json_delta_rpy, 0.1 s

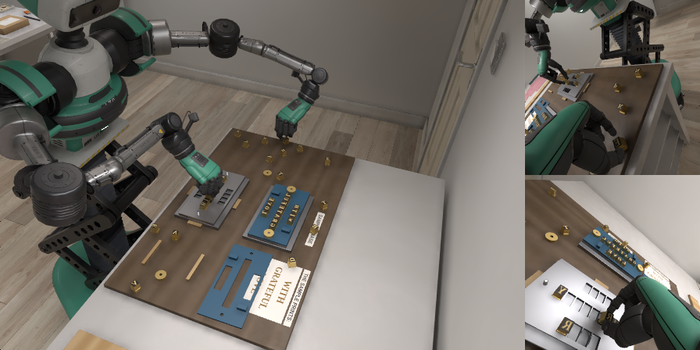R 438 -35 59, -1 0 -100, 100 -4 -1, 3, tips 15 34 124, 16 59 125, 7 45 62, -10 42 56, -22 42 51. L 539 336 44, 0 0 -100, 60 80 0, 10, tips 15 -29 124, 15 -66 126, 6 -43 74, -10 -40 66, -22 -39 59. Base. Camera 859 -797 832, -26 73 -63, 93 36 3

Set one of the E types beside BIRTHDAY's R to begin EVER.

{"right": {"position": {"x": -0.5, "y": -0.4, "z": -1.9}, "grip": 0.00}, "left": {"position": {"x": -0.1, "y": 0.1, "z": -2.4}}}
